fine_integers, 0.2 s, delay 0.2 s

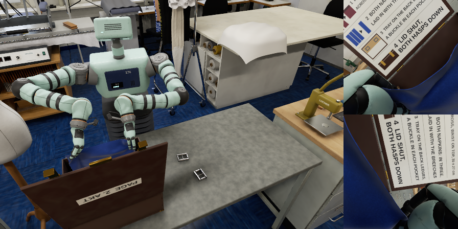R 572 -256 269, 19 -52 -83, 98 19 11, 0, tips 7 37 103, 17 34 102, 3 42 107. L 540 -25 223, 14 -3 -99, -98 -13 -14, 0, tips 9 -40 104, 18 -39 105, 3 -44 106. Base. Camera 1261 -24 935, -77 20 -61, 27 96 -2
57225,-25565,26916,16869,19750,-3875,0,677,3749,10331,1726,3401,10227,256,4227,10721,54012,-2510,22300,-22964,20296,-2021,0,922,-3971,10397,1806,-3929,10452,334,-4383,10615,0,0,0

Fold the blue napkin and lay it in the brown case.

59228,-25366,24746,16675,19713,-3335,0,1870,7254,8064,1344,1518,8974,529,2506,9648,55923,-2288,20193,-22708,20082,-2351,12,1863,-7568,8080,1382,-1510,8948,442,-2829,9742,1,-5,-1
